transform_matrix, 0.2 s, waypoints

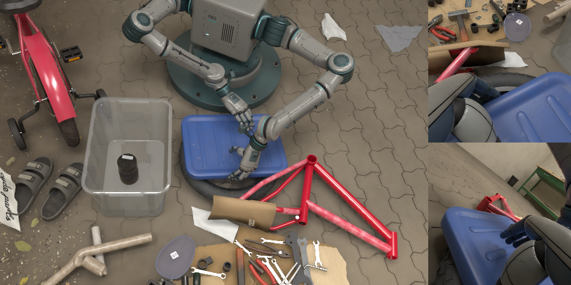R 319 207 93, 9 30 -95, 33 89 31, 93, tips 22 -11 122, 21 102 120, 4 102 123, -12 103 120, -28 100 99. L 538 249 108, -10 -59 -80, -84 -38 39, 84, tips 15 0 122, 21 -97 121, 4 -99 123, -12 -99 119, -27 -95 102. Camera 1338 399 1408, -54 -16 -82, -40 91 9
right matrix: -0.941 0.327 0.089 0.319 0.338 0.893 0.298 0.207 0.018 0.311 -0.950 0.093; gripper: 0.093; thumb: 0.022 -0.011 0.122; index: 0.021 0.102 0.120; middle: 0.004 0.102 0.123; ring: -0.012 0.103 0.120; little: -0.028 0.100 0.099
left matrix: 0.539 -0.836 -0.104 0.538 -0.710 -0.384 -0.590 0.249 0.453 0.391 -0.801 0.108; gripper: 0.084; thumb: 0.015 0.000 0.122; index: 0.021 -0.097 0.121; middle: 0.004 -0.099 0.123; ring: -0.012 -0.099 0.119; little: -0.027 -0.095 0.102

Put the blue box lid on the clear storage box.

right matrix: -0.939 0.328 0.102 0.314 0.343 0.890 0.299 0.192 0.007 0.316 -0.949 0.134; gripper: 0.083; thumb: 0.001 0.004 0.121; index: 0.021 0.101 0.120; middle: 0.004 0.103 0.123; little: -0.029 0.099 0.100
left matrix: 0.546 -0.830 -0.117 0.516 -0.707 -0.381 -0.595 0.241 0.449 0.408 -0.795 0.143; gripper: 0.068; index: 0.021 -0.089 0.123; middle: 0.003 -0.085 0.122; ring: -0.012 -0.087 0.120; little: -0.028 -0.095 0.101
